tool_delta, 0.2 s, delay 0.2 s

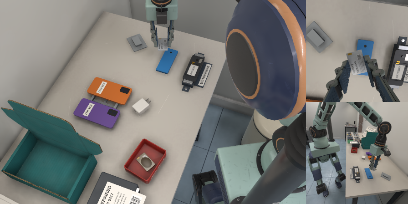R -7 822 752, 0 100 1, 100 0 0, 33. Base. Camera 917, -4 85 52, 100 5 0

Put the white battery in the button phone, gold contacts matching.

R434587511499499539492
